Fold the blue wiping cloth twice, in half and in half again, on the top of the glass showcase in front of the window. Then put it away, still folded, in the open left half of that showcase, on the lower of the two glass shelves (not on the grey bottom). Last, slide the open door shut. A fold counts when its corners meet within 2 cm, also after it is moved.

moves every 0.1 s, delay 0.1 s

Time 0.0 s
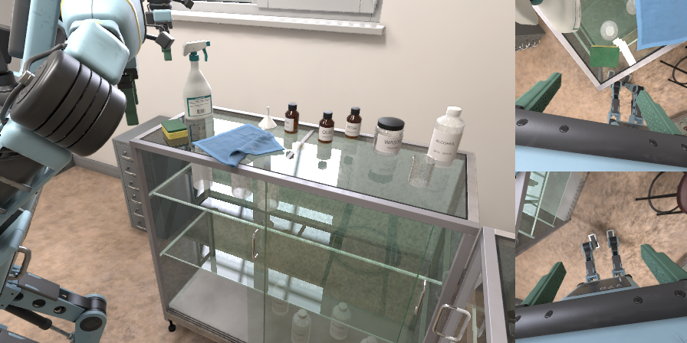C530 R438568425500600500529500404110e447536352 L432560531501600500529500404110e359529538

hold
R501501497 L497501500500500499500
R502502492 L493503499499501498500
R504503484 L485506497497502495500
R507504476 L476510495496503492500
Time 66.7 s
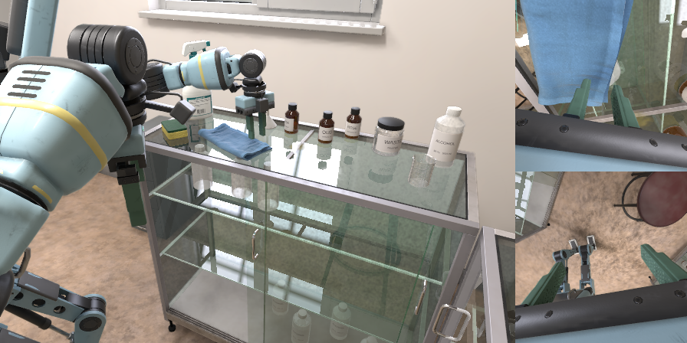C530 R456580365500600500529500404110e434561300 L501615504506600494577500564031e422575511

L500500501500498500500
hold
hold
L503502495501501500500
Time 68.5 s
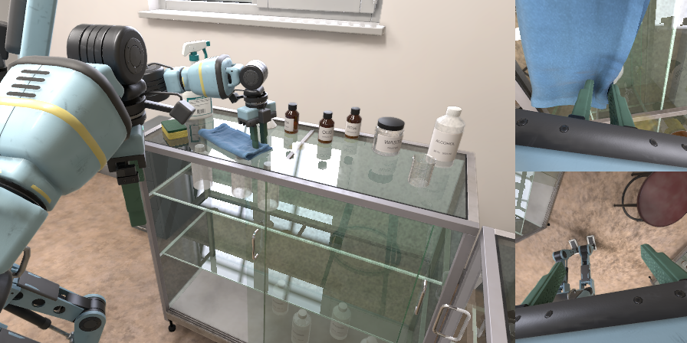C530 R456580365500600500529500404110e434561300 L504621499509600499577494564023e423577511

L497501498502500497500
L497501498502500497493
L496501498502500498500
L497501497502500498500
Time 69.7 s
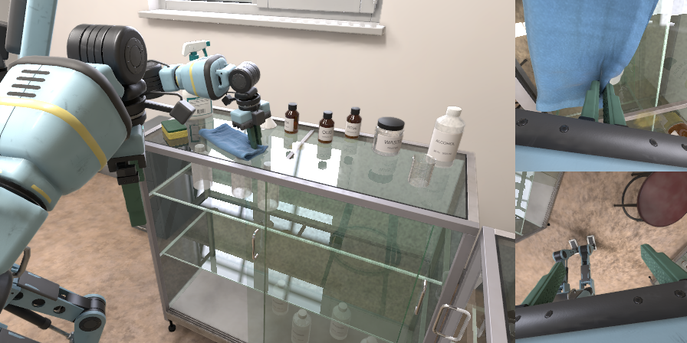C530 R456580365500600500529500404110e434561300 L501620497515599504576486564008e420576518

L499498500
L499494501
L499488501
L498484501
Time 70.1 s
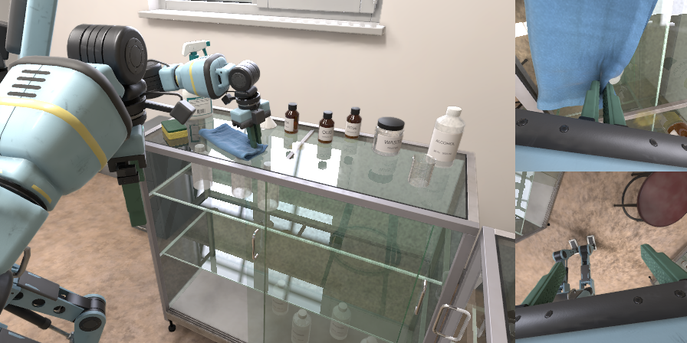C530 R456580365500600500529500404110e434561300 L501619497515599504576486564008e420575518

L498485500
L499490500
hold
hold
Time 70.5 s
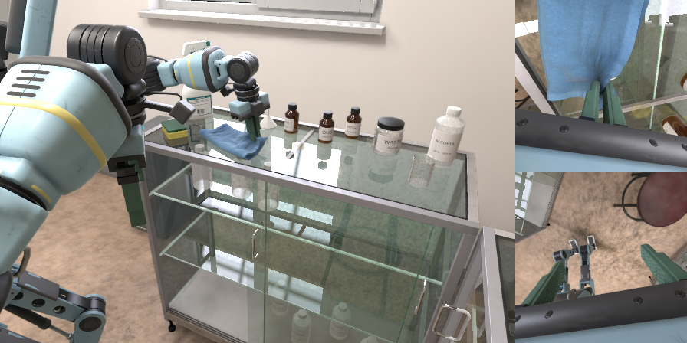C530 R456580365500600500529500404110e434561300 L500613497515599504576486564008e419573517

hold
hold
L501505501
L502511502500500500506
L502511502
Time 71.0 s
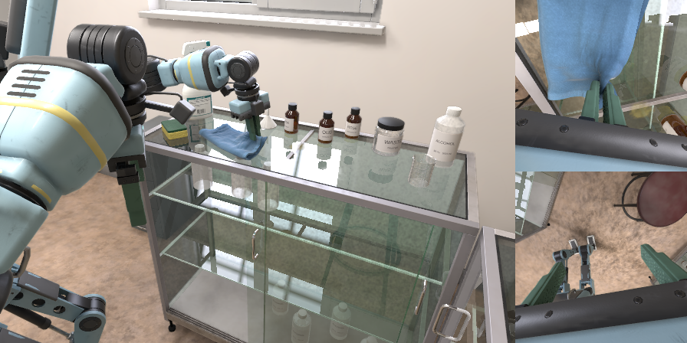C530 R456580365500600500529500404110e434561300 L501615498515599504576486564009e419574517

L502506501
L501502500
hold
hold
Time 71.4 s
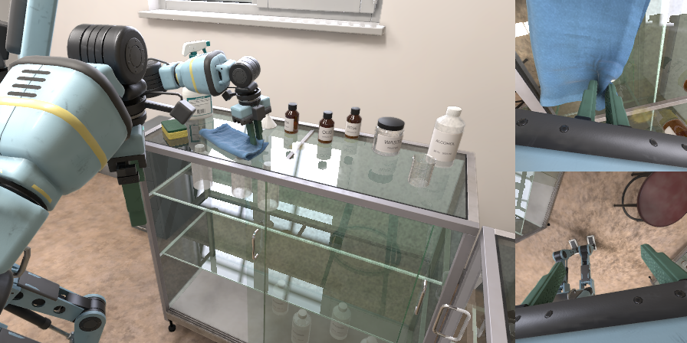C530 R456580365500600500529500404110e434561300 L501617498515599504576486564014e420575517

hold
L500500500500500500505
hold
hold
hold
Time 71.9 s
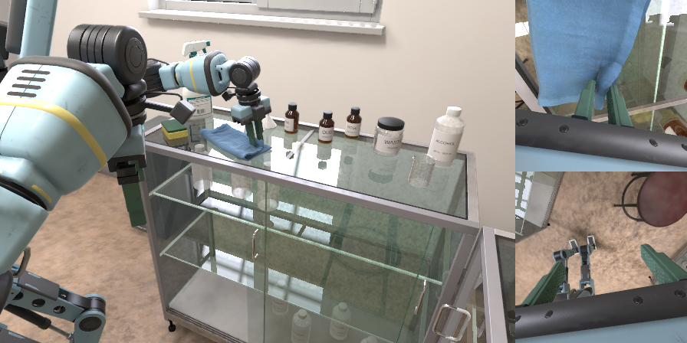C530 R456580365500600500529500404110e434561300 L501617498515599504576486564019e420575517

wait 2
L500501500
hold
L501502500
L502503500500500500481
hold
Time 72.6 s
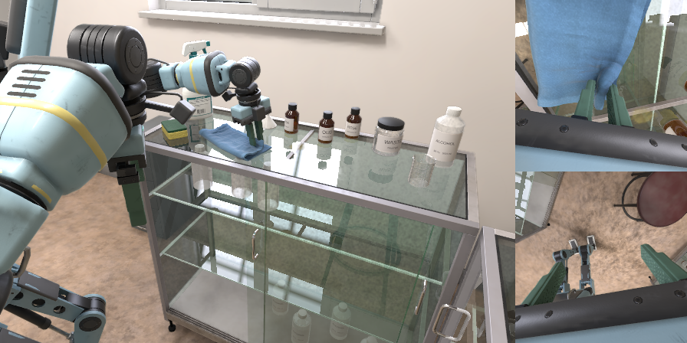C530 R456580365500600500529500404110e434561300 L502618498515599504576486564018e420575517

L501501499
hold
L500501500
hold
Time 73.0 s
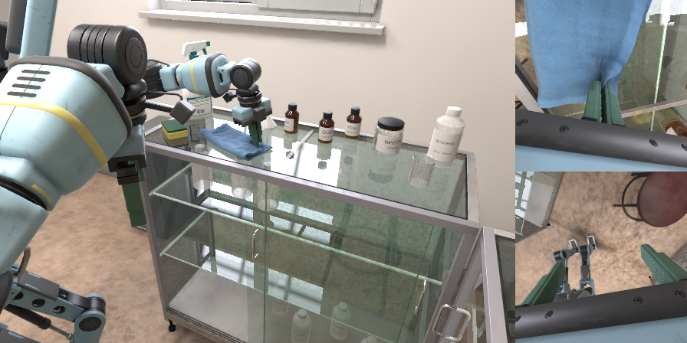C530 R456580365500600500529500404110e434561300 L502618498515599504576486564004e420576517

hold
hold
L499496501
L498490501501500499500
L497483502
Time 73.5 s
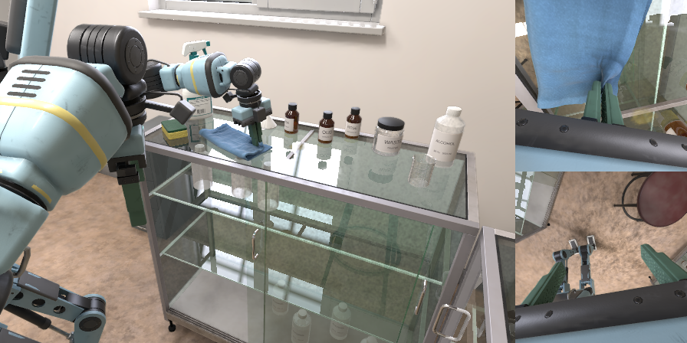C530 R456580365500600500529500404110e434561300 L502617498515599504576486564004e420575517

L496477503501500498500
L496474505501500498500
L496476507501500499500
L500485508
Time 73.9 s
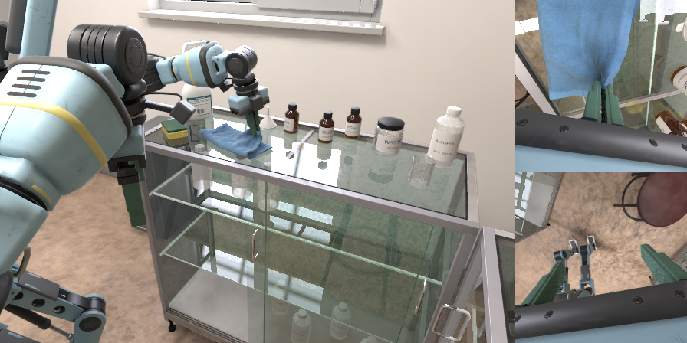C530 R456580365500600500529500404110e434561300 L500607500518598505575483564004e418570519

L505496508
L511509506
L514520504
L513524501
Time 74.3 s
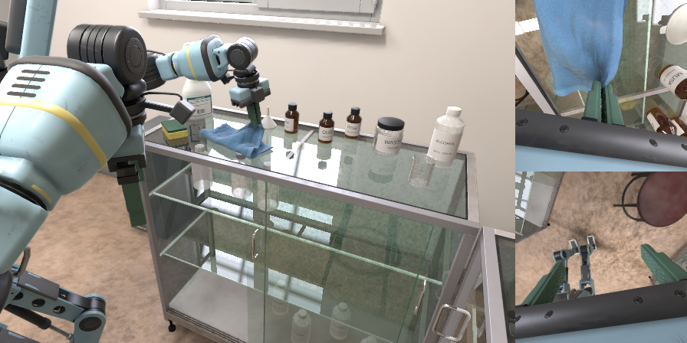C530 R456580365500600500529500404110e434561300 L503608503518598505575483564004e420572515

L511523500
L508517499
L505512499
hold
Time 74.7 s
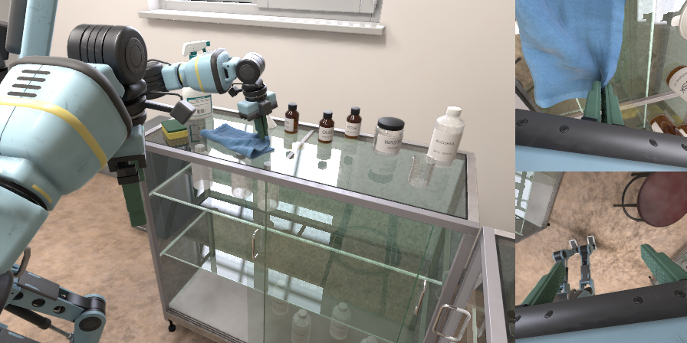C530 R456580365500600500529500404110e434561300 L507616503518598506575483564004e422576512

hold
hold
L499500498
L498501495
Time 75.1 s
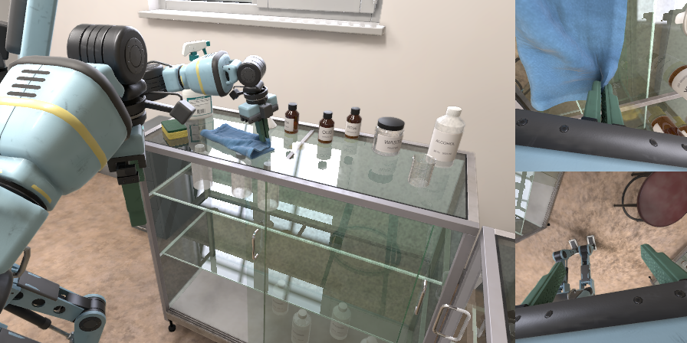C530 R456580365500600500529500404110e434561300 L507617502518598506575483564004e422576512

L498503493
L499504493500500500526
L501502497
L503500501
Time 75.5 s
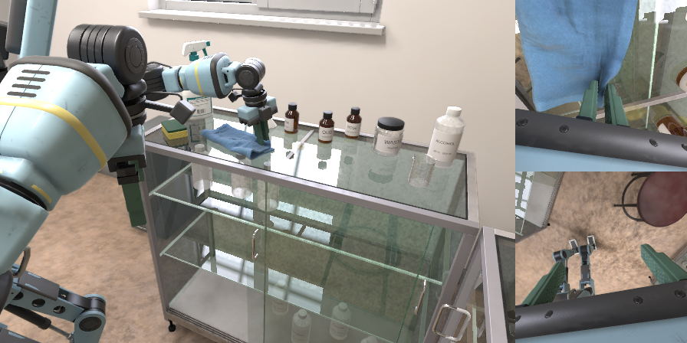C530 R456580365500600500529500404110e434561300 L507618500518598506575483563026e422577512

L503497503
L501493502498500500514
L495488499494500501500
L488486496491501503500
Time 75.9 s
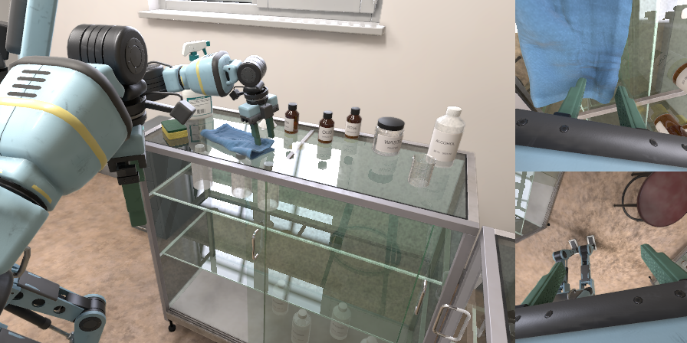C530 R456580365500600500529500404110e434561300 L507615500517598502575486564044e422575512

L485491495491501504500
L487497494492500503500
L492500496495500502500
hold
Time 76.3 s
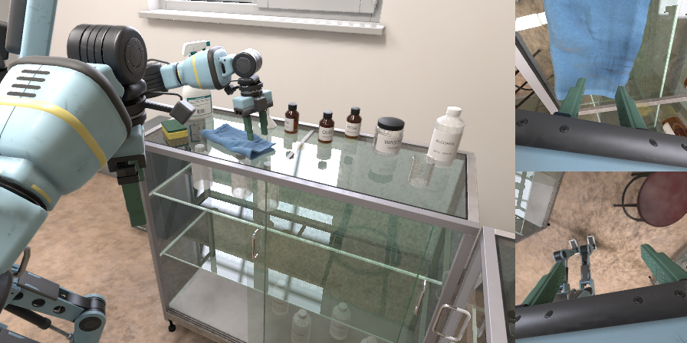C530 R456580365500600500529500404110e434561300 L502613498513599490576496564044e420576517

hold
hold
L501500496503500500500
L501500492507500499500
L500501487510499499500
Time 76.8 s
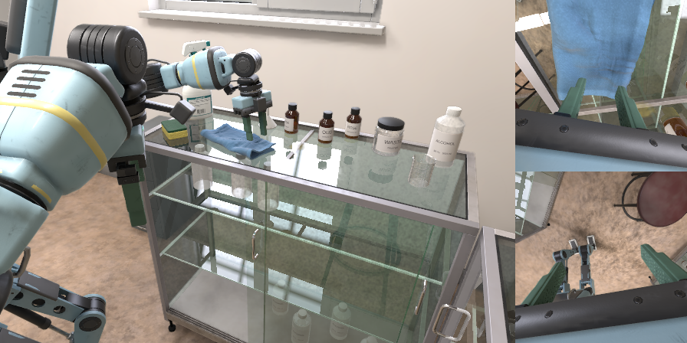C530 R456580365500600500529500404110e434561300 L502613497513599493576494564044e421575515

L499503486511499499500
L497506488509500498500
L494507492505500498500
L492506494
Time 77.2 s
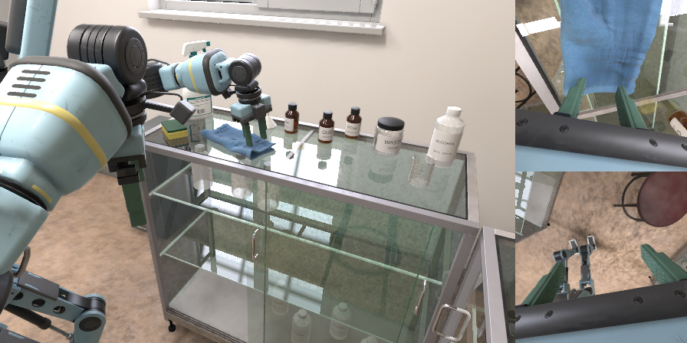C530 R456580365500600500529500404110e434561300 L501615492516599508576483563044e421575515

L491504493501500500500
L492503493
L493504494
L494503496
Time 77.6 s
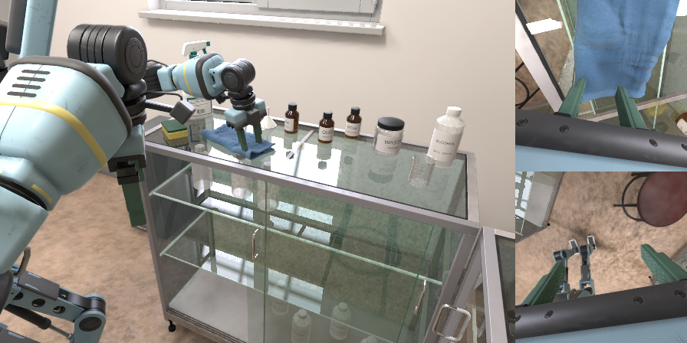C530 R456580365500600500529500404110e434561300 L497616489516598509575482563044e420576517

L496502497
hold
hold
L500500500
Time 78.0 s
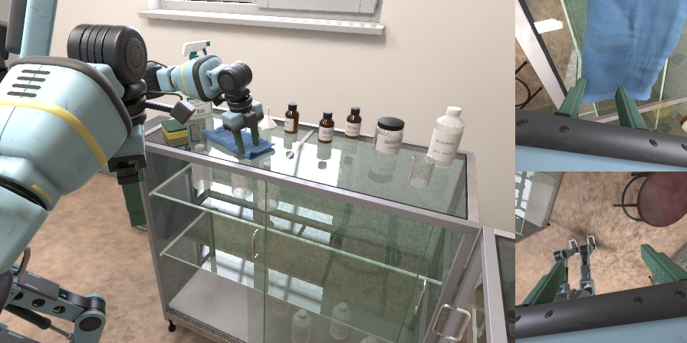C530 R456580365500600500529500404110e434561300 L496617488516598509575482563044e420577518

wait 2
L502496500499500501500
L505492501498500503500
L509493501499499504500
L511498500499499505500
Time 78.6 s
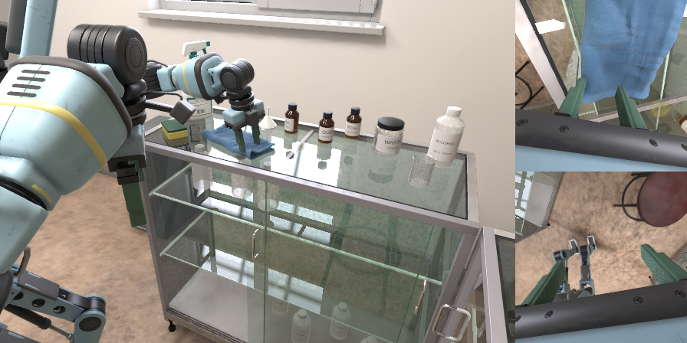C530 R456580365500600500529500404110e434561300 L497615488513599507576486564044e422575513

L507504499500500504500
L501509498
L497510497
L495507496
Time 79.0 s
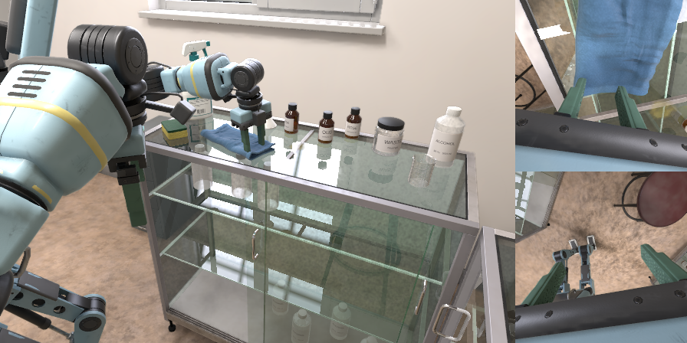C530 R456580365500600500529500404110e434561300 L499618487508599507576489564044e423577510

L494505495501500498500
L494503495503500497500
L495502497503500497500
L497501497502500497500
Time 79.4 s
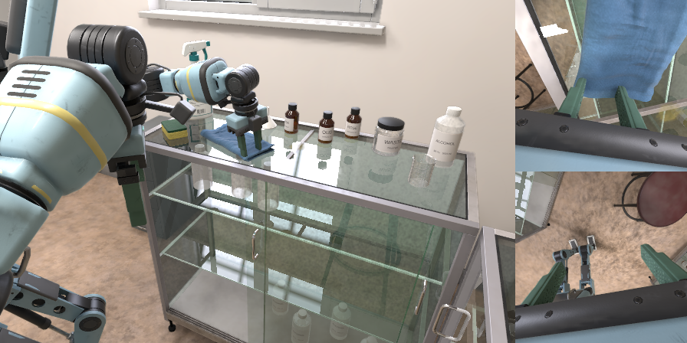C530 R456580365500600500529500404110e434561300 L497619485511599510576485564044e422578513

hold
hold
hold
L500497500
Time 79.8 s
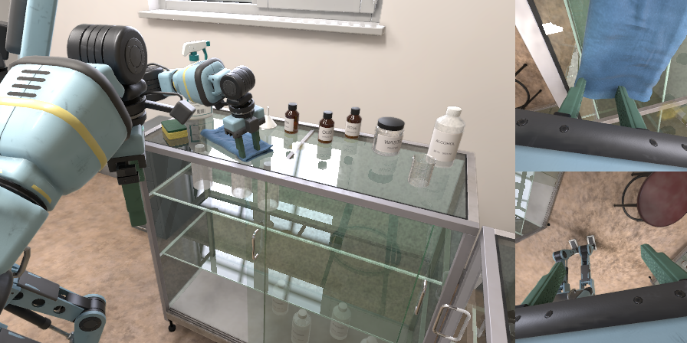C530 R456580365500600500529500404110e434561300 L497620485513598511575483563044e422578514

L500493501500500500506
L501487503500501500500
L502484508499503501500
L503486517497506503500
